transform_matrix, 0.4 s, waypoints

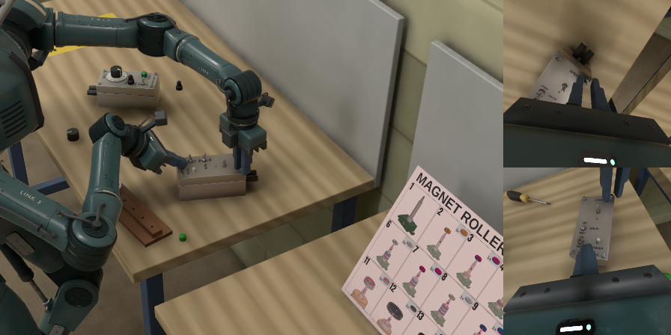R 432 80 82, 64 40 -66, 53 -85 0, 0. L 570 82 82, 0 0 -100, 67 -74 0, 15. Base. Camera 687 -1362 1247, -5 78 -63, 100 8 2
right matrix: 0.556 0.530 0.641 0.432 0.348 -0.848 0.399 0.080 0.755 0.001 -0.655 0.082; gripper: 0.000
left matrix: 0.741 0.671 0.002 0.570 0.671 -0.741 0.000 0.082 0.002 0.002 -1.000 0.082; gripper: 0.015
base: 0.000 0.000 0.000

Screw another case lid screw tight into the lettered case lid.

right matrix: 0.570 0.527 0.630 0.433 0.356 -0.850 0.389 0.079 0.740 0.002 -0.672 0.073
left matrix: 0.741 0.671 0.001 0.570 0.671 -0.741 0.000 0.082 0.001 0.001 -1.000 0.081; gripper: 0.012
